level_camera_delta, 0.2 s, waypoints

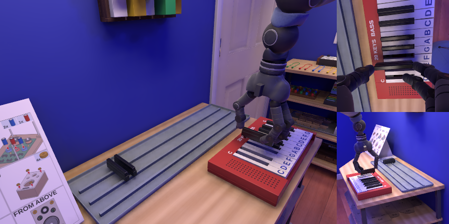R 250 332 554, -5 100 4, 63 6 -78, 75, tips 0 -54 177, 15 53 178, -15 34 177. Base. Camera 438, -1 43 90, 100 3 0

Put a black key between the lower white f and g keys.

R521509508500500499485t500514498i500478497m500498499 B500500500
